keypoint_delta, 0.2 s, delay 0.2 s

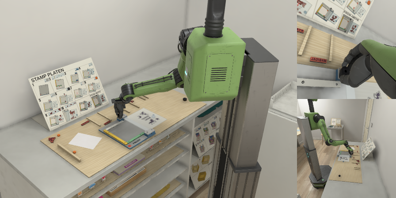R -143 1014 1630, 1 100 2, -41 -1 91, 18, tips 15 31 124, 23 64 125, 6 64 125, -10 43 56. Base. Camera 1067, 1 49 87, 100 -2 0

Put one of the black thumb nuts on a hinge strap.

R501499508475499500518502475t502513497i499493498m500494498r500500500 B500500500
